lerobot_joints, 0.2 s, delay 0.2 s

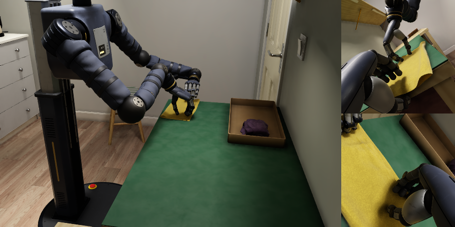R joints 48 12 -79 107 17 -86 65, 440 84 816, 0 1 -100, 94 34 0, 24, tips 15 27 124, 21 67 126, 4 66 125, -13 67 121, -28 69 109. L joints 18 47 -23 68 130 -89 -103, 443 276 803, 0 -66 -75, 0 75 -66, 41, tips 15 -19 124, 21 -75 125, 4 -75 125, -13 -75 121, -28 -78 109. Torso joints 678. Base. Camera 605 -1211 1360, -15 91 -39, 99 17 1
{"right_j1.pos": 47.7, "right_j2.pos": 11.6, "right_j3.pos": -78.6, "right_j4.pos": 106.8, "right_j5.pos": 16.7, "right_j6.pos": -85.7, "right_j7.pos": 64.8, "right_grip.pos": 25, "right_thumb_x.pos": 15.3, "right_thumb_y.pos": 27.3, "right_thumb_z.pos": 124.0, "right_index_x.pos": 21.1, "right_index_y.pos": 66.6, "right_index_z.pos": 125.6, "right_middle_x.pos": 4.5, "right_middle_y.pos": 66.5, "right_middle_z.pos": 125.5, "right_ring_x.pos": -12.7, "right_ring_y.pos": 67.1, "right_ring_z.pos": 121.4, "right_little_x.pos": -27.8, "right_little_y.pos": 69.1, "right_little_z.pos": 109.1, "left_j1.pos": 17.9, "left_j2.pos": 46.7, "left_j3.pos": -22.8, "left_j4.pos": 68.3, "left_j5.pos": 129.5, "left_j6.pos": -88.6, "left_j7.pos": -103.2, "left_grip.pos": 43, "left_thumb_x.pos": 14.9, "left_thumb_y.pos": -18.7, "left_thumb_z.pos": 124.0, "left_index_x.pos": 20.6, "left_index_y.pos": -74.8, "left_index_z.pos": 124.8, "left_middle_x.pos": 3.8, "left_middle_y.pos": -75.1, "left_middle_z.pos": 124.9, "left_ring_x.pos": -12.6, "left_ring_y.pos": -75.5, "left_ring_z.pos": 121.5, "left_little_x.pos": -28.0, "left_little_y.pos": -78.2, "left_little_z.pos": 109.3, "t1.pos": 677.6, "forward.pos": 0.0, "left.pos": 0.0, "turn_left.pos": 0.0}

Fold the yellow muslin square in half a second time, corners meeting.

{"right_j1.pos": 48.3, "right_j2.pos": 12.9, "right_j3.pos": -79.3, "right_j4.pos": 107.4, "right_j5.pos": 17.5, "right_j6.pos": -85.5, "right_j7.pos": 65.2, "right_grip.pos": 25, "right_thumb_x.pos": 15.5, "right_thumb_y.pos": 28.3, "right_thumb_z.pos": 124.0, "right_index_x.pos": 21.1, "right_index_y.pos": 66.0, "right_index_z.pos": 124.7, "right_middle_x.pos": 4.4, "right_middle_y.pos": 67.4, "right_middle_z.pos": 126.2, "right_ring_x.pos": -12.7, "right_ring_y.pos": 64.6, "right_ring_z.pos": 121.5, "right_little_x.pos": -27.8, "right_little_y.pos": 66.6, "right_little_z.pos": 109.0, "left_j1.pos": 18.0, "left_j2.pos": 46.7, "left_j3.pos": -22.9, "left_j4.pos": 68.2, "left_j5.pos": 129.5, "left_j6.pos": -88.6, "left_j7.pos": -103.2, "left_grip.pos": 43, "left_thumb_x.pos": 15.1, "left_thumb_y.pos": -18.7, "left_thumb_z.pos": 124.1, "left_index_x.pos": 20.6, "left_index_y.pos": -74.9, "left_index_z.pos": 124.8, "left_middle_x.pos": 3.8, "left_middle_y.pos": -75.1, "left_middle_z.pos": 124.9, "left_ring_x.pos": -12.6, "left_ring_y.pos": -75.5, "left_ring_z.pos": 121.4, "left_little_x.pos": -27.9, "left_little_y.pos": -78.4, "left_little_z.pos": 109.3, "t1.pos": 677.5, "forward.pos": 0.0, "left.pos": 0.0, "turn_left.pos": 0.0}
